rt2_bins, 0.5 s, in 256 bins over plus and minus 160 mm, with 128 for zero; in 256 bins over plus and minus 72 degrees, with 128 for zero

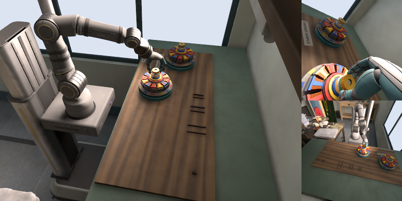R 409 147 137, -2 0 -100, 87 49 -2, 36, tips 12 15 104, 20 64 105, 5 64 105. Base. Camera 545 -699 765, -13 71 -69, 98 18 0

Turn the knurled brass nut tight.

0 128 128 128 128 128 222 173 128 132 128 128 123 128 128 125 128 128 128 128
